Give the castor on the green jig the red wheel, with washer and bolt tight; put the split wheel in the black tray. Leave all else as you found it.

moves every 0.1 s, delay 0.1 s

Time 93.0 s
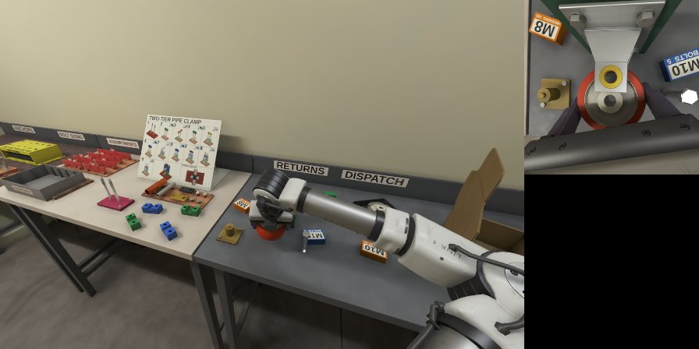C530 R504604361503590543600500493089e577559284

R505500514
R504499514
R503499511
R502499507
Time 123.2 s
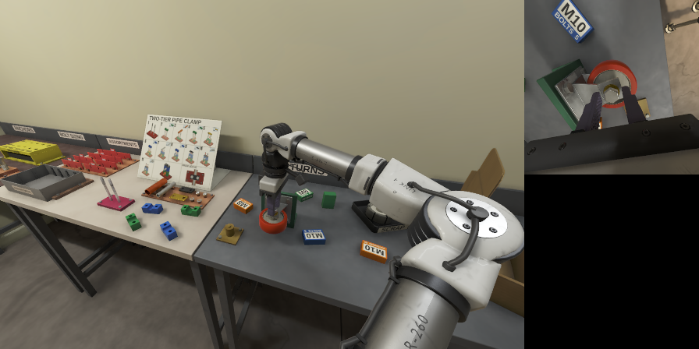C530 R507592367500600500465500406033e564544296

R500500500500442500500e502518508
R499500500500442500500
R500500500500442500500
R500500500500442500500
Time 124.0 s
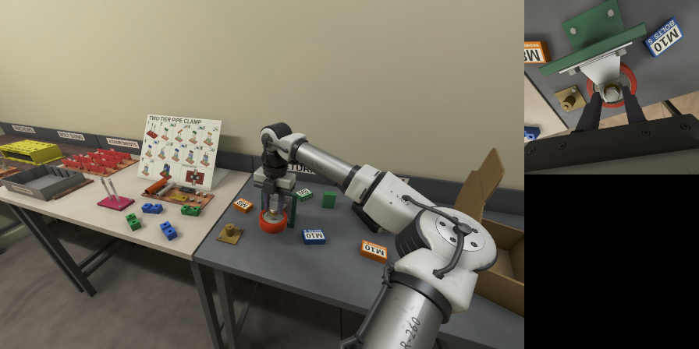C530 R506592367500600500594500466033e565553300

R500500500500442500500
R500500500500442500500e500502501
R500501500500442500500e500498499
R500500500500442500500
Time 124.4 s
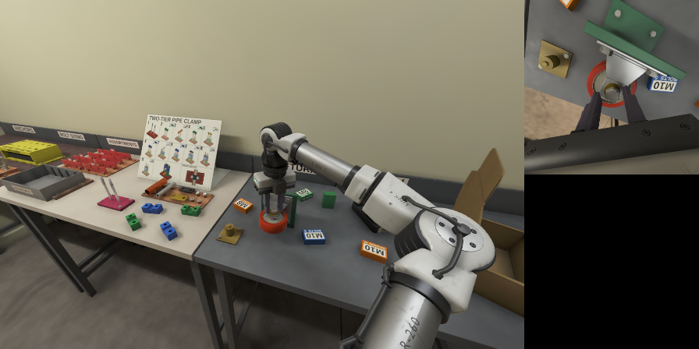C530 R506592367500600500590500544033e565554300

R500499500500442500500e500502501
R500500500500442501500e500498499
R500501500500442501500
R500500500500442500500e500502501
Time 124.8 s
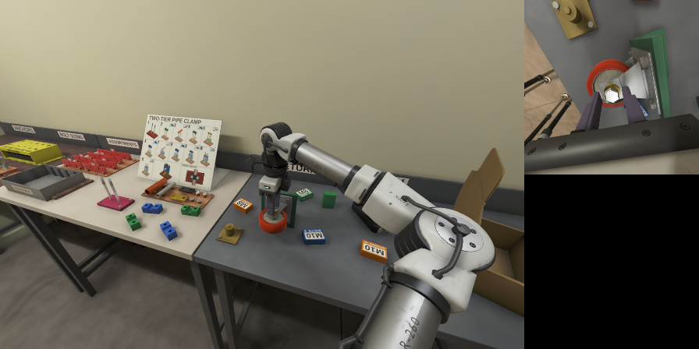C530 R506592367500600500530500595033e565553300

R500500500500442500500e499499501
R500500500500442500500
R500500500500442500500e500498499
R500500500500441500500e499496499
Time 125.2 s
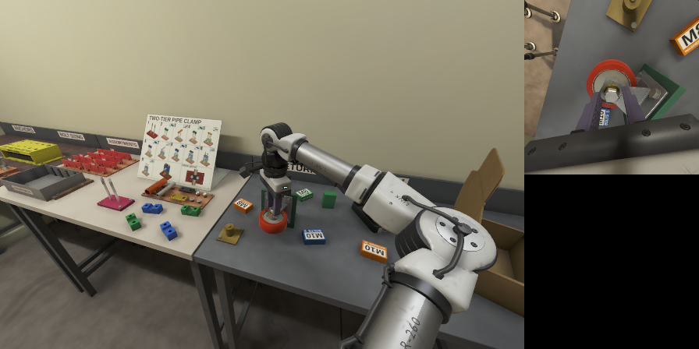C530 R506592367500600500452500588033e565554300

R501500500500442500500
R500500500500442500500e500500500
R500500500500446500500e500497499
R500500500500464500500
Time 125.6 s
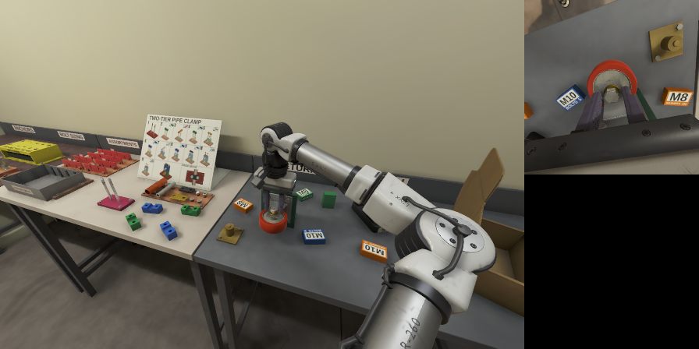C530 R506592367500600500404500526033e565553300

hold
R500500500500497500500
R500500500500500500467
hold
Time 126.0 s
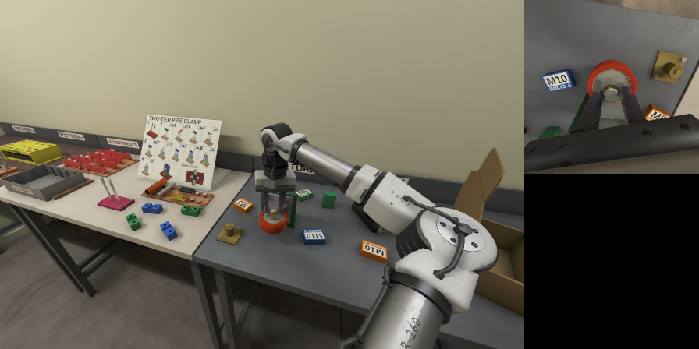C530 R506592367500600500400500494033e565553300

hold
hold
hold
hold
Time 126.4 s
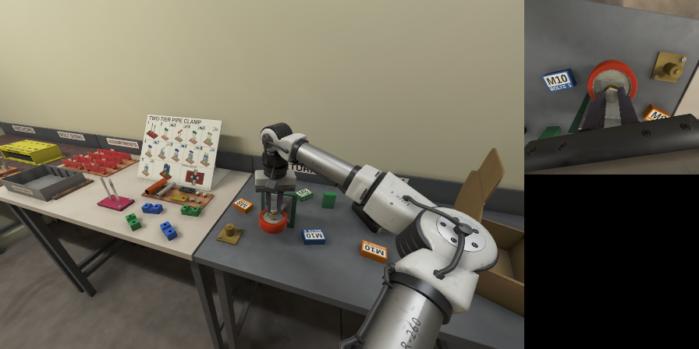C530 R507592367500600500400500495020e565553300

R500500500500504500500
R500500500500522500500
R500500500500543500500
R500500500500555500500
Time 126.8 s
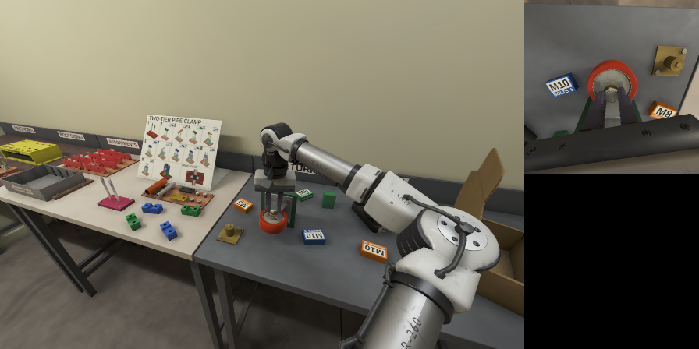C530 R507592367500600500401500514020e565552299

R500500500500558500500
R500500500500558500500e496480493
R500500500500558500500e496483495
R500500500500558500500e499495498
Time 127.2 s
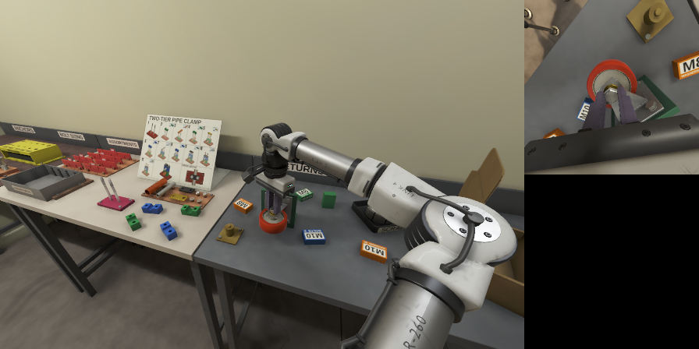C530 R506592367500600500441500580020e564546297

R500500500500558500500
R500500500500558500500e500503502
R500500500500558500500
R500500500499557500500e500503502
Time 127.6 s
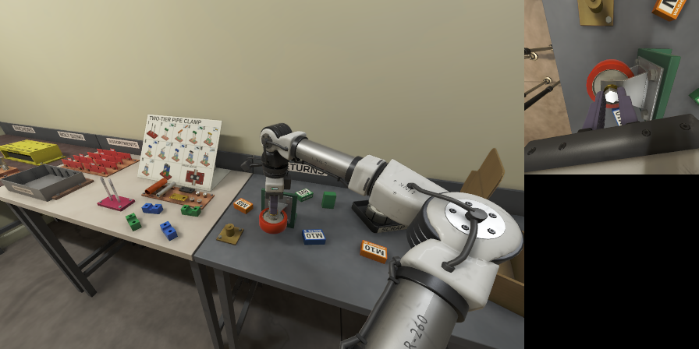C530 R507592367500600500517500599020e564544296

R500500499500558500500e500502501
R500500499500558500500e500501500
R500500499499558500500e500502501
R500500499499558500500
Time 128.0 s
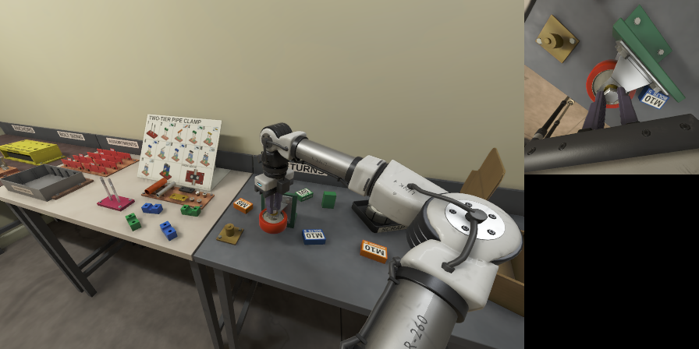C530 R506592367500600500582500557020e564544296

R500500499499558500500e500503502
R500500499500558500500e500501501
R500500499500558500500e501504502
R500500499499558500500e500501501
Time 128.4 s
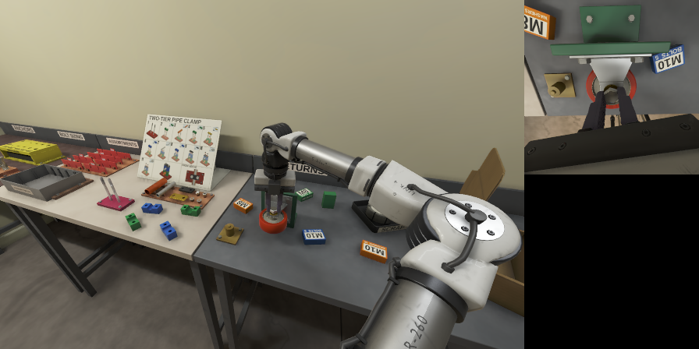C530 R506592367500600501598500480020e564545297

R499500499499558500500
R499500499500558500500e499499500
R499500499500558500500e500500500
R499500499499557500500e500503502
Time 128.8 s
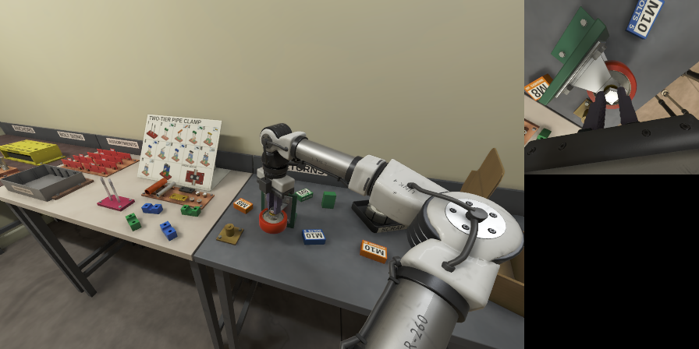C530 R507592367500600501553500415020e564544296

R499500499500558500500e500501501
R499500500500558500500
R499500500500554500500
R499500500500535500500
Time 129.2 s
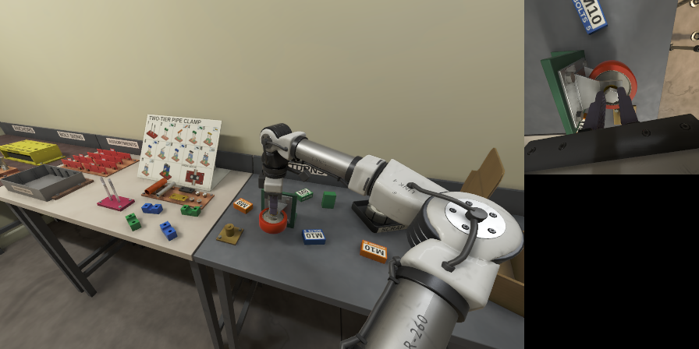C530 R507593367500600500477500403020e564544296

R499500500500515500500
hold
hold
R499500500500500500513
hold
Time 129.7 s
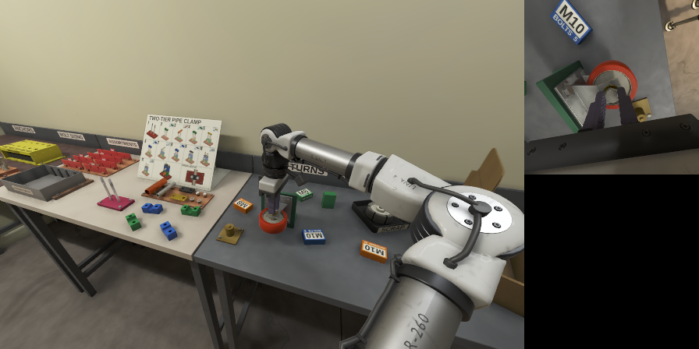C530 R507593367500600500456500410020e563540295

hold
R500500500500499500500
R500500500500495500500
R500499500500477500500
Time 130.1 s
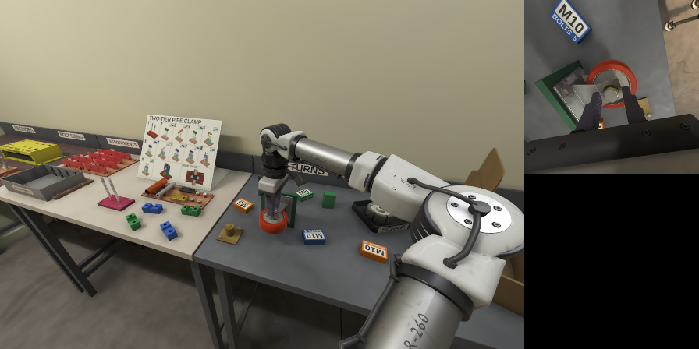C530 R506593367500600500456500410033e563540295

R500500500500457500500
R500500500500445500500
R500501500499442500500e504521508
R500500500500442500500
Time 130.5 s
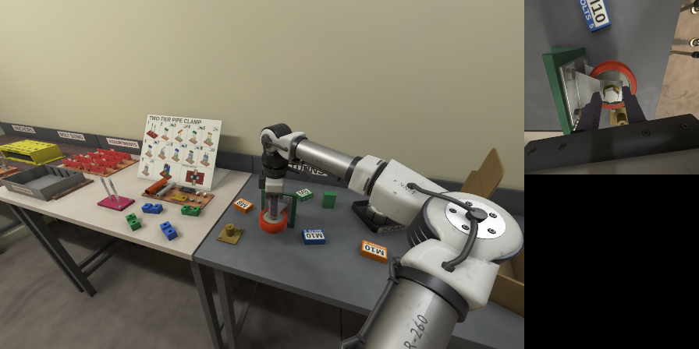C530 R506593367500600500503500400033e564545297

R500500500500442500500
R500500500500442500500
R500500500500442500500
R500500500500442500500e500502501
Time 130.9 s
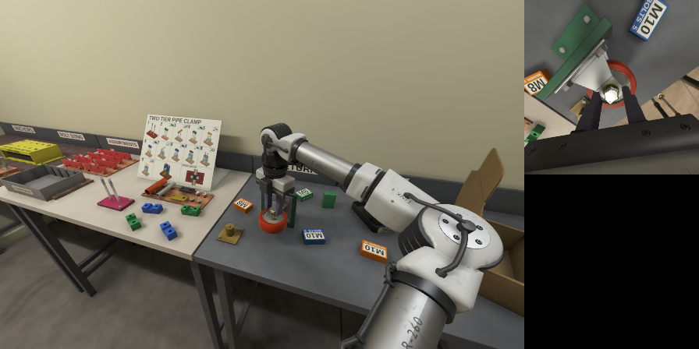C530 R506592367500600500574500433033e565552299

R500500500500442500500
R500500500500442500500
R500500500500442501500e500499500
R500500500500442500500
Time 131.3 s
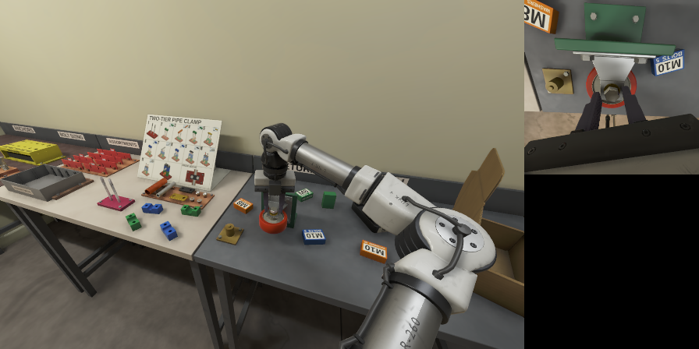C530 R506592367500600500600500507033e565554300

R500500500500442500500
R500501500500442500500e499499500
R500501501500442500500
R500499500500442500500e500501500
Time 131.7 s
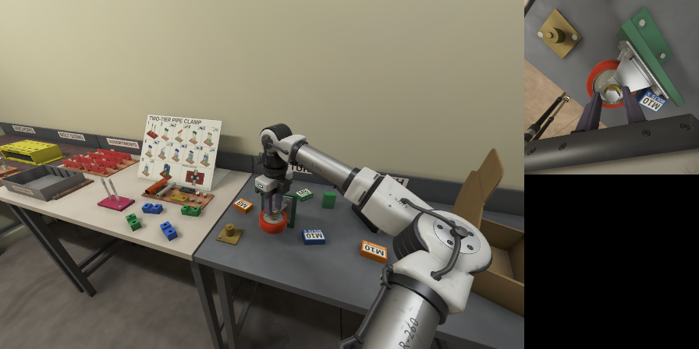C530 R506593367500600500564500577033e565554300

R500499500500442501500e500497499
R500500500499442500500
R500500500500442500500e500500500
R500500500500442500500e500497499
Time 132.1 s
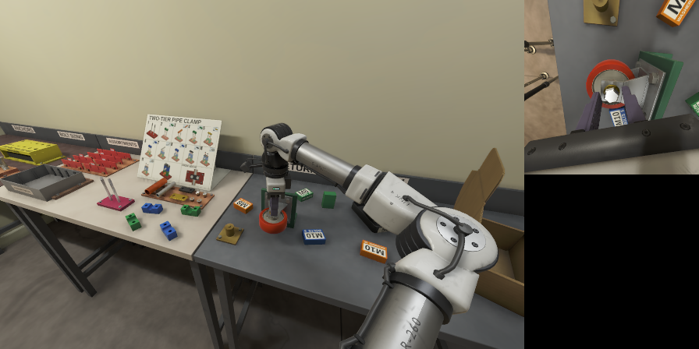C530 R507592367500600500489500599033e565553300

R501500500500442500500
R500500499500442500500e500502501
R499501500500442501500e500499499
R500500501500442500500
